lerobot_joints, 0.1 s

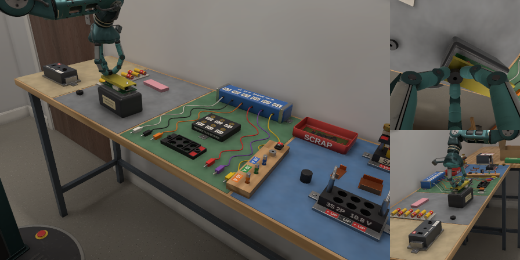R joints -76 29 64 37 -91 94, 134 462 924, 5 -2 -100, 96 -28 6, 19, tips 0 -17 152, 15 9 152, -16 9 152. Torso joints 825. Base. Camera 917 -247 1272, -45 74 -49, 85 53 2
{"j1.pos": -76.2, "j2.pos": 29.4, "j3.pos": 63.6, "j4.pos": 36.8, "j5.pos": -91.4, "j6.pos": 94.1, "grip.pos": 13, "thumb_x.pos": 0.0, "thumb_y.pos": -17.4, "thumb_z.pos": 151.9, "index_x.pos": 15.4, "index_y.pos": 8.9, "index_z.pos": 151.9, "middle_x.pos": -16.1, "middle_y.pos": 9.3, "middle_z.pos": 151.7, "t1.pos": 825.4, "forward.pos": 0.0, "left.pos": 0.0, "turn_left.pos": 0.0}

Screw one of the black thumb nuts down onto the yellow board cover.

{"j1.pos": -77.3, "j2.pos": 23.8, "j3.pos": 73.3, "j4.pos": 30.9, "j5.pos": -77.7, "j6.pos": 121.1, "grip.pos": 3, "thumb_x.pos": 0.0, "thumb_y.pos": -7.5, "thumb_z.pos": 148.0, "index_x.pos": 3.4, "index_y.pos": 1.5, "index_z.pos": 145.6, "middle_x.pos": -4.0, "middle_y.pos": 1.8, "middle_z.pos": 145.3, "t1.pos": 825.5, "forward.pos": 0.0, "left.pos": 0.0, "turn_left.pos": 0.0}
